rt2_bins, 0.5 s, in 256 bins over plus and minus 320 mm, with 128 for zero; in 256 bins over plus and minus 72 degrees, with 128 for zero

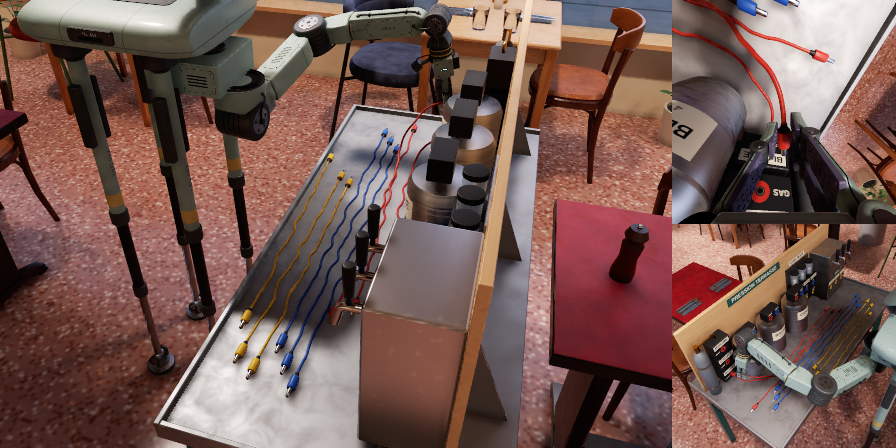R 702 381 151, 18 13 -97, -32 94 7, 15. Base. Camera 880 -1229 922, -24 75 -62, 95 31 0

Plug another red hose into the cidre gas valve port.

0 142 127 136 127 128 100 254 128 128 128
